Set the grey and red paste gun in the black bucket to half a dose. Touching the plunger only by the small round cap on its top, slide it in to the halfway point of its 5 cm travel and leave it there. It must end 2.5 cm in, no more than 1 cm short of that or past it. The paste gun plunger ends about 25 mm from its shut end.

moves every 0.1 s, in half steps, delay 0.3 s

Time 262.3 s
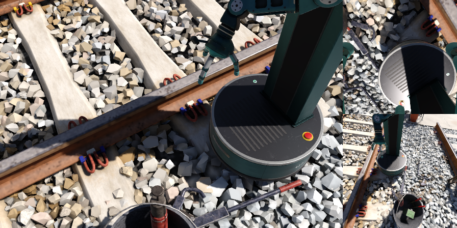C555 R529721455489599499564508577148t500416653i573542653m427542653e605638453

hold
R487496490499494502500
R469492474494486506500
R450486455492478509500
R437478438492472514500
R435472427491470518500
R439468423490470520500
R443466418492470521500
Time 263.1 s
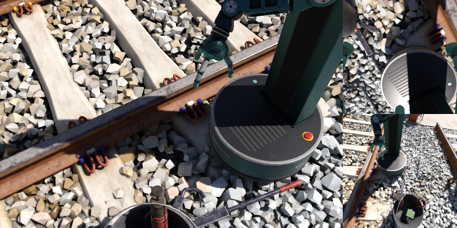C555 R519718446483598493550515585148t500416653i573542653m427542653e599640457

R446464415494470522500
R447462414495472523500
R452462414494472525500
R455462413494472525500
R456460412494474525500
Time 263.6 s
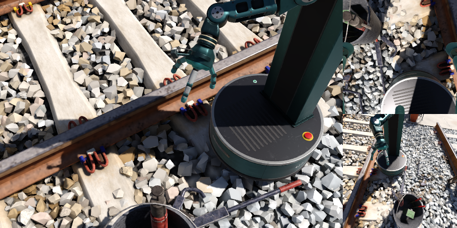C555 R503709423468593481521527594148t500416653i573542653m427542653e588641460

R457458413497476524500
R460458412497476524500
R461456410496476526500
R461456410498478527500
R463456411499478525500
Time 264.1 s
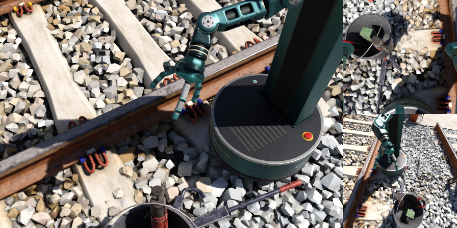C555 R491698399454583468491531595148t500416653i573542653m427542653e576641457

R466456411499478525500
R466454411499478525500
R466452411499480525500
R467450412499480525500
R470450411500480526500
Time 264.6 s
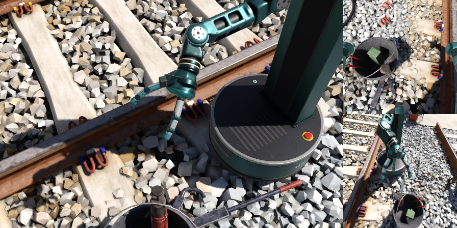C555 R481685374443570457464526590148t500416653i573542653m427542653e563639448

R473454418501482524500
R477460430502486520500
R486472454500490512500
R493488481500496504500
hold
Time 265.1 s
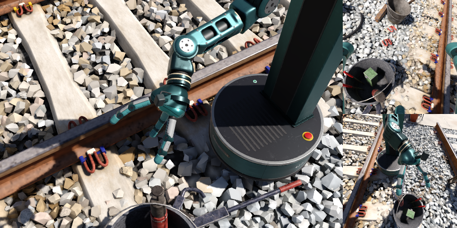C555 R473673353437558448446516583148t500416653i573542653m427542653e553633438

hold
hold
R500502500
R500508500e500510500
R500518500e500520500
R500526500e502528501
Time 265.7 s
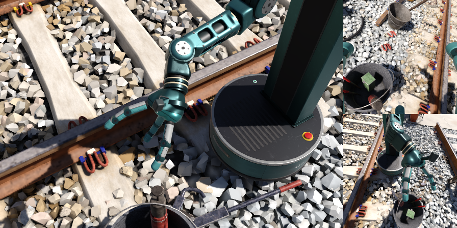C555 R472671348436555446444514581148t500416653i573542653m427542653e550631434

R500534500e500534500
R500542500e500540500
R500548500e500542500
R500552500e498542499
R500548500e498542499
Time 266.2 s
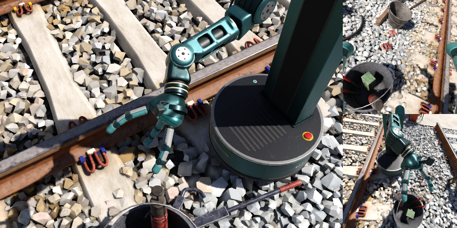C555 R472678348436555446444514581148t500416653i573542653m427542653e550639434

R500544500e500542500
R500540500e500542500
R500540500e500542500
R500542500e500542500
R500540500e500542500
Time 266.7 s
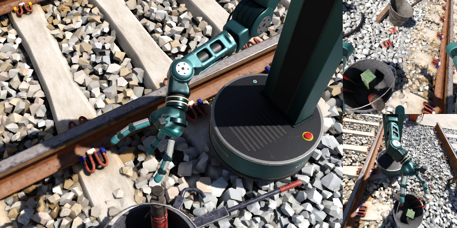C555 R472691348436555446444514581148t500416653i573542653m427542653e549650434

R500542500e500542500
R502540501e502542501
R500542500e500540500
R500540500e500540500
R500538500e500542500
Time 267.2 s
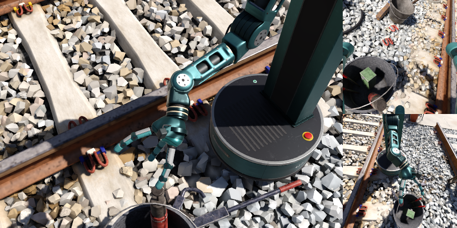C555 R472702348436555446444514581148t500416653i573542653m427542653e549662434

R500540500e500542500
R500544500e500542500
R500544500e500542500
R500542500e500542500
R500540500e500542500
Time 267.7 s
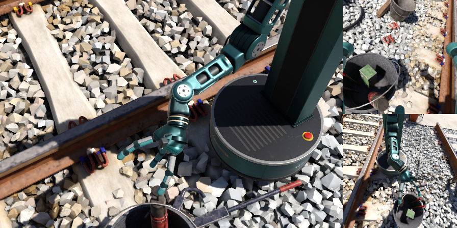C555 R472713348437555446444514581148t500416653i573542653m427542653e549673434

R500540500e500542500
R500542500e500542500
R500542500e500542500
R500540500e500542500
R500540500e500542500
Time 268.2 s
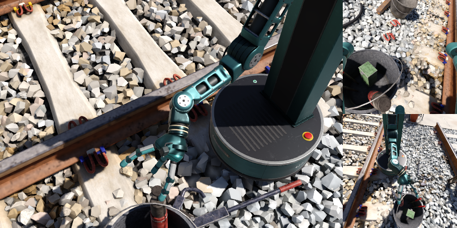C555 R472725348436555446444514581148t500416653i573542653m427542653e549684434

R500542500e500542500
R500538500e502542501
R500528500e502542501
R500520500e502530501
R500510500e502516501
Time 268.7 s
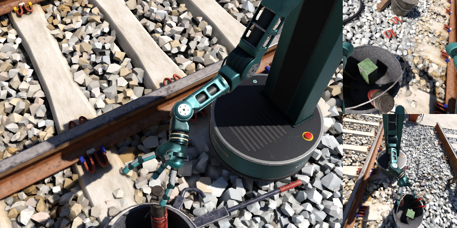C555 R472736348436555446444514581148t500416653i573542653m427542653e549696434

hold
hold
hold
hold
R502512492
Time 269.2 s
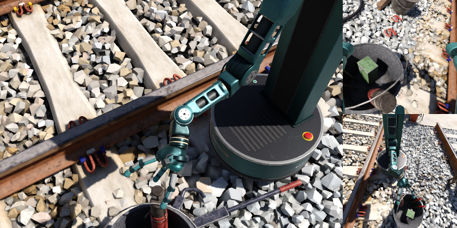C555 R472740348436555446444514581148t500416653i573542653m427542653e550700434

R503522483
R505526480
R503526483
R502524489
R501522494
R500520496
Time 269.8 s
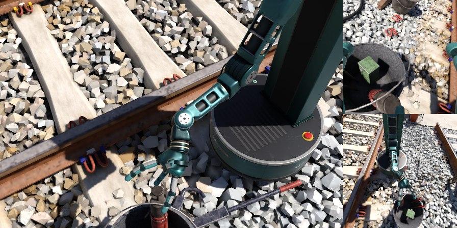C555 R472744345437555446444514581148t500416653i573542653m427542653e548699431

R499518494
R500524496
R502528497
R502528497m493504498
R504526498m492505497
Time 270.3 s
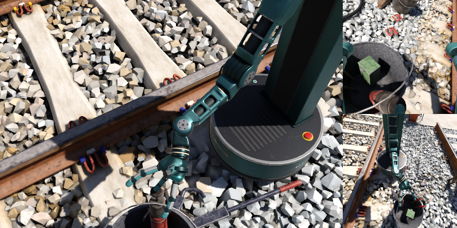C555 R472749343436555446444514581148t500416653i573542653m431540654e545696428

R504524498m490506496
R503520499m489506495
R504516500m488507495
Rm488507495
Rm490506495
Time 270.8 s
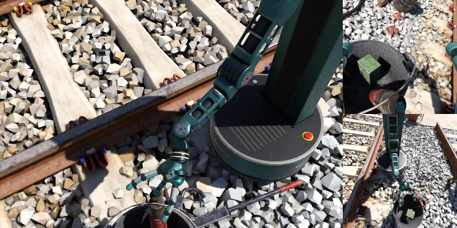C555 R472753342436555447444513581148t500416653i573542653m432539655e543693425

Rm492505495
hold
R504498505
R506478509
R508450514m496502498
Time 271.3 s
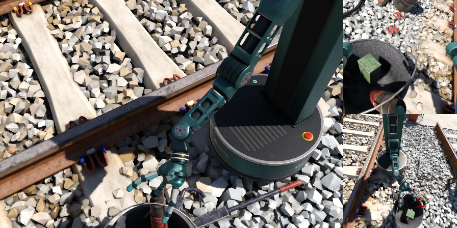C555 R472754342436555447444513581148t500416652i573542653m426543652e542693425

R514428523m504498502
R523418531m506496504
R535418538
R544420546m504498502
R546434544
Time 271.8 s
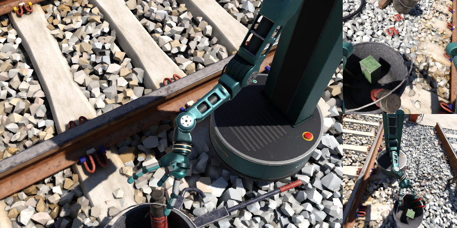C555 R475740347437556446443514581148t500416652i573542653m423544650e552701434

R539450536
R525474520
hold
R500500500
hold
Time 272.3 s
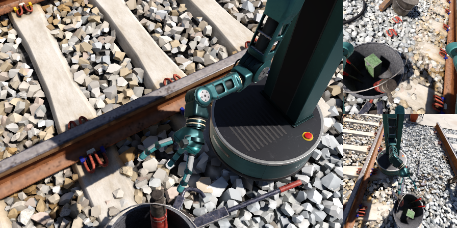C555 R486725357437556446444514581148t500416652i573542653m427542652e563707444

hold
hold
hold
hold
hold
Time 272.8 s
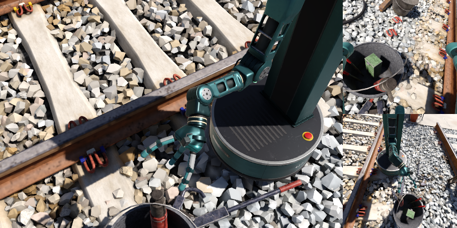C555 R486725357436555446444514581148t500416652i573542653m427542652e563707444

hold
hold
hold
hold
hold
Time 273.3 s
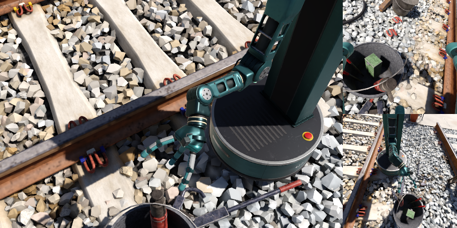C555 R486725357436555446444514581148t500416652i573542653m427542652e563707444

done
